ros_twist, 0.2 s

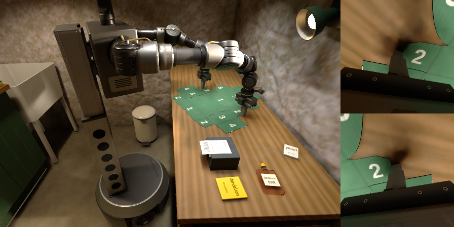R 660 -304 13, 0 -6 -100, 2 -100 6, 0. L 648 106 13, 0 6 -100, 3 -100 -6, 0. Base. Camera -48 -907 598, 32 76 -56, 91 -40 -2

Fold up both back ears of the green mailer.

right_twist: {linear: {x: 0.000, y: 0.011, z: 0.008}, angular: {x: 0.00, y: 0.00, z: 0.00}}
right_gripper: {position: 0.000}
left_twist: {linear: {x: 0.002, y: -0.011, z: 0.005}, angular: {x: 0.00, y: 0.00, z: 0.00}}
left_gripper: {position: 0.000}
cmd_vel: {linear: {x: 0.000, y: 0.000}, angular: {z: 0.00}}
